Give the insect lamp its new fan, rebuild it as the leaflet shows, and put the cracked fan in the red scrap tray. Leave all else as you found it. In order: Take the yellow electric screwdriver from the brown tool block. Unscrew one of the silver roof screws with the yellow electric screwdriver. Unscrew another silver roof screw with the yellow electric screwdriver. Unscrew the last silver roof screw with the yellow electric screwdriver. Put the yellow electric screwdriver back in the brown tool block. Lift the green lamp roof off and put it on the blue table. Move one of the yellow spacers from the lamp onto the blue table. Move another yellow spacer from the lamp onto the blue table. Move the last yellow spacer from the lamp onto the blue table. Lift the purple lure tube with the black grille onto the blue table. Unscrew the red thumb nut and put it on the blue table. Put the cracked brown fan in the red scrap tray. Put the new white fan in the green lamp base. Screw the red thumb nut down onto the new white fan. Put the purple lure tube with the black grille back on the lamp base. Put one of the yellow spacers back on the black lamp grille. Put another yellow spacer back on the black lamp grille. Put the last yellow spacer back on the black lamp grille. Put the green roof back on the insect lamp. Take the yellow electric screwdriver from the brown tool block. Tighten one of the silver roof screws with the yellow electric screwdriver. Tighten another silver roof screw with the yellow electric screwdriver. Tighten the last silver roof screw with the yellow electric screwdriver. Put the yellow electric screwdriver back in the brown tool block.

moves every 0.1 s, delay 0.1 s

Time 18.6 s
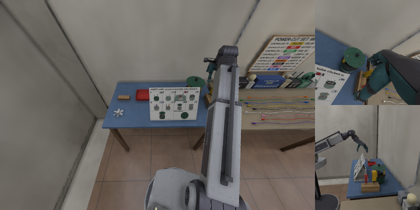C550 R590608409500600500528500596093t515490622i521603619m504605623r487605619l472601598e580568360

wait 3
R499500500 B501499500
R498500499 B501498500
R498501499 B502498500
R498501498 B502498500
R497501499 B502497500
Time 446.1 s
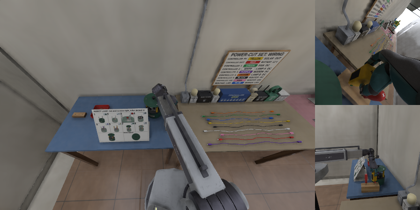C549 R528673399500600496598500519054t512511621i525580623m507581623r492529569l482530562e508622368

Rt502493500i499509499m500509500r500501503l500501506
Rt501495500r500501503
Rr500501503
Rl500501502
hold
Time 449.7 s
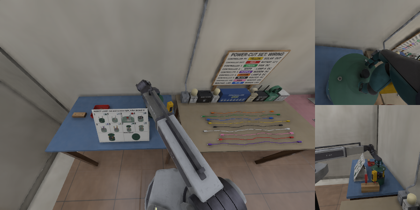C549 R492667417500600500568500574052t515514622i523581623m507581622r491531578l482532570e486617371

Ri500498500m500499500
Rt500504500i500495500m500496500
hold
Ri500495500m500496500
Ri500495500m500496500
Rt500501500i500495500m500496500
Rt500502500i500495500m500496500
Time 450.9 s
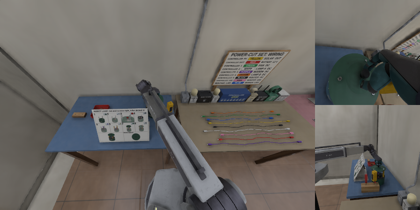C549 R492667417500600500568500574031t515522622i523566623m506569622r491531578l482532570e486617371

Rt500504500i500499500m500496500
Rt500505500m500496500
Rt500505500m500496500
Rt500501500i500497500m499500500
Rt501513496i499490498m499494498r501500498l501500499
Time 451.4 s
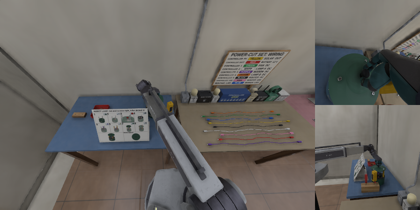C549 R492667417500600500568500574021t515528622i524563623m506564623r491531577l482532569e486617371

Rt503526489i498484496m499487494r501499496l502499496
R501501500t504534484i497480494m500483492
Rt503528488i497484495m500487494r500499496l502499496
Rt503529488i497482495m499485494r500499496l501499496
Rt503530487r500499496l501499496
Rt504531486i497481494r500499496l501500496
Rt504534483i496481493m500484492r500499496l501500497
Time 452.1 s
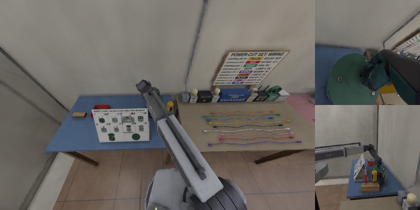C549 R492667417500600500568500574018t515529622i524562623m505562622r492529571l483530562e486617371

Rr500499496l501500497
Ri497480493r500499496
Rt505533484r500499496l500501498
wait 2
R501499500
R501498500t504533484r500501498
R501497500
R501496500
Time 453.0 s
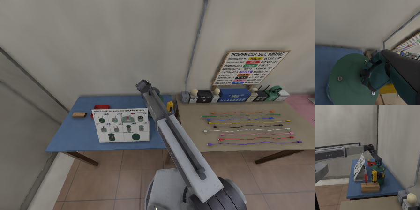C549 R491666417500600500568500574018t515529622i524563623m504562622r492528565l483531557e486617371

R501496501500499500500
R501496501500497500500r499501498
R500496501500495500500
R499496501500493500500
R498497502500491501500
R496497502500489501500
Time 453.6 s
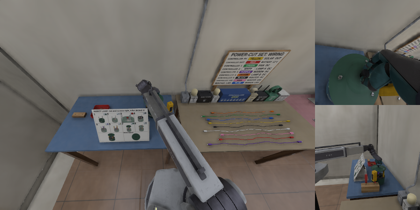C549 R491666417500600500562500578018t515530622i524563623m504562622r492529565l483531557e487617370

R495497502500487500500
R495497502500486500500
R495498502500485501500
R495499502500485501500
R495499501500486501500t502533484i496479493
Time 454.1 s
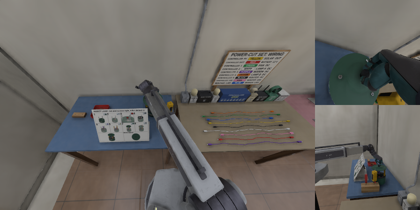C549 R489666419500600500542500591018t516530622i524563623m504561622r492529565l483531557e490616369

R496499501500487500500
R496500501500489500500
R497500501499492501500
R497500500499494501500
R498500499499496501500
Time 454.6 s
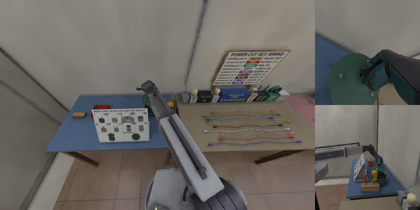C549 R487665420500600501523499597018t516530622i523563623m503561622r492529565l483531557e494616369

hold
R499501499t501533484m502485493
R499502499
R499504499
R499505498499499500500
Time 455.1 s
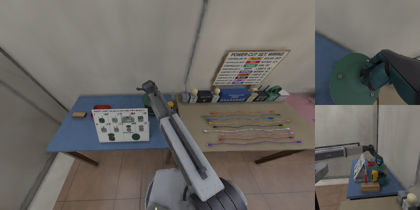C549 R487665420500600501520499598018t516529622i523563623m505561622r492529565l483531557e494616369

R498505498
R498505498
Rt500533484m500486494
hold
hold
R499505500498500501500
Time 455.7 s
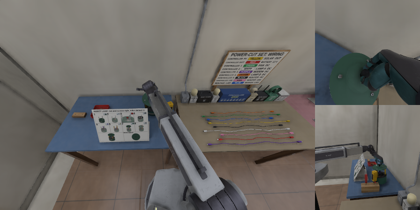C549 R487666420500600501519499598018t515530622i524563623m505562622r492529565l483531557e494616369

R500505502
R501504504497500501500
R502504504496500501500
R502503505t500533484m501484493
R502503505497500501500
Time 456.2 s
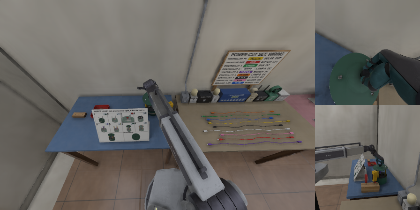C549 R488666422499600498520502598018t515530622i523563623m505562622r492529565l483531557e495616371

R502503504496499501500
R501503504496499501500m499485494
R501504503497500501500
R501504501
R501503500
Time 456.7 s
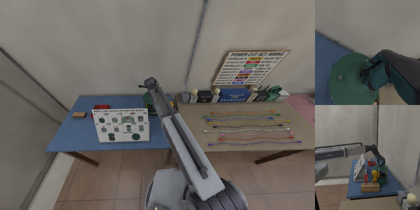C549 R489666425498600495520506598018t515530622i524563623m505562622r492529565l483531557e496615376

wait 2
R501502499
R501501499t499526489i497484495m500488495l501500500
Rt499509498i499494499m500496499r500500499l501500500
Rt500499500i500501500m500501500r500500501l500500501
Rr500500501l500500501
Rm500501500r500500499
Rt500499500i499500500m500501500r500500499
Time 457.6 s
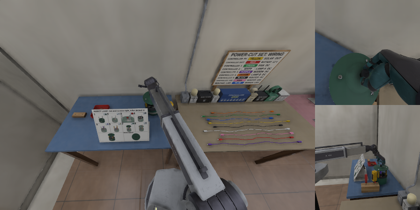C549 R489666425498600494520506598022t515527622i524565623m505564623r492529565l483531557e496615377

Rt500497500i500502500m500503500
Rt500493500i500508500m501507500r500500503l500500504
Rt500493499i500514499m501512499r499501505
Rt500492500i500514499m501512500r499501505l500501509
Rt500492500m500511500l500500505
Rt500491501i500507500m500509501r500501503l500500506
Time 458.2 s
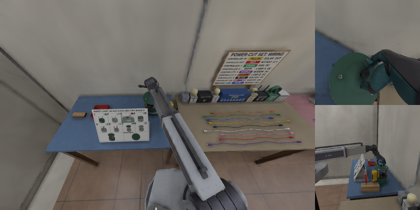C549 R489666425498600494519507598046t515518622i524580623m506577622r492530571l482531563e497615377

Rt500493500r500501503l500500505
Rr500501503
R501500500r500501503
Rr500501502l500501502
R501498500r500500502
R501490500l500501502
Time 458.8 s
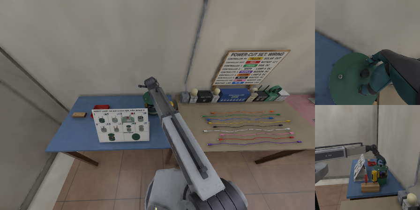C549 R489666425498600494519507598060t515510622i524585623m506585623r492531577l482531569e497615377

R501481500
R502471498
R503463495
R505462488
R507465480501500500500
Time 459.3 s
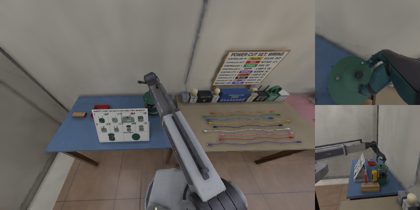C549 R489654424498600494519506598060t515510622i524585623m506585623r492531578l482532570e497605376

R510470471
R512474466502500499500
R513477464502500499500
R512478463502500499500
R512478466
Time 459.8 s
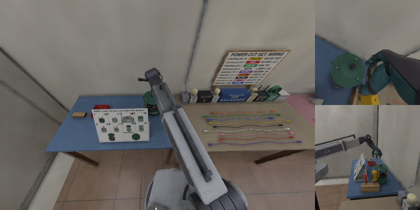C549 R494638409499600497520503598060t515510622i524585623m506585623r492531578l482532570e502593359

R511481469501500499500
R508486477
R505491485
R503496494500500500500
hold
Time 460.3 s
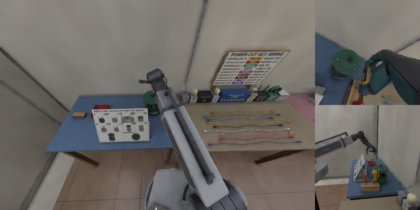C549 R499629394500600500520500598060t515510622i524585623m506585623r492531578l482532570e506586344

hold
hold
hold
hold
hold
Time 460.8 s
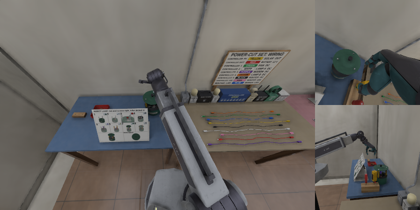C549 R499629394500600500519500598060t515510622i524585623m506585623r492531578l482532570e506586344

hold
hold
hold
hold
hold
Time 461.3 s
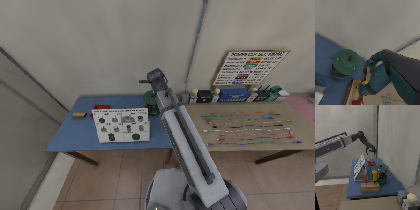C549 R499629394500600500519500598060t515510622i524585623m506585623r492531578l482532570e506586344

done
